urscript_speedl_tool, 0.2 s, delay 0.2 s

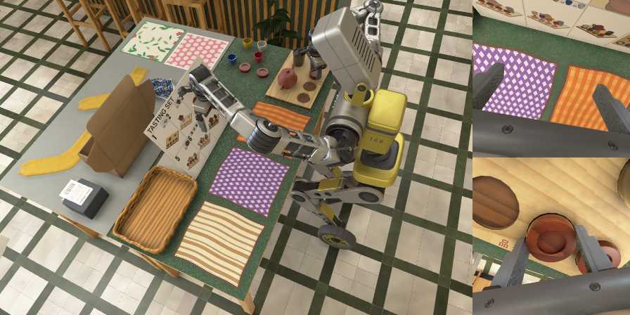R 264 1149 1150, 7 100 2, -28 0 96, 57. L -187 966 774, 0 100 0, 41 0 91, 110. Base. Camera 1186, -8 85 52, 100 10 0

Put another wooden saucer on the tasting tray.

speedl(in_tool([0.002, 0.001, 0.020, 0.00, 0.00, 0.00]), a=5) # right
rq_move(133) # right
speedl(in_tool([0.000, 0.000, 0.000, 0.00, 0.00, 0.00]), a=5) # left
rq_move(0) # left
set_base([0.000, 0.000, 0.00])
